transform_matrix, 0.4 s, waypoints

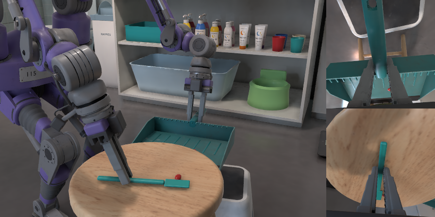R 593 -260 517, 28 17 -94, -50 87 0, 10. L 508 137 471, 9 -33 -94, 96 28 0, 23. Camera 1020 -681 892, -57 74 -36, 79 61 -2
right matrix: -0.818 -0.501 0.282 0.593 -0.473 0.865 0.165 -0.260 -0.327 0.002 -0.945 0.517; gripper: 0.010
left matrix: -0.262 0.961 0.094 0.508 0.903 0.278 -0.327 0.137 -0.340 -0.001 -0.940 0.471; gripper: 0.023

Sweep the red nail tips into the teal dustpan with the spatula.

right matrix: -0.818 -0.502 0.282 0.567 -0.474 0.865 0.165 -0.215 -0.327 0.002 -0.945 0.517; gripper: 0.000
left matrix: -0.261 0.961 0.096 0.508 0.901 0.278 -0.334 0.137 -0.348 -0.001 -0.938 0.471; gripper: 0.000
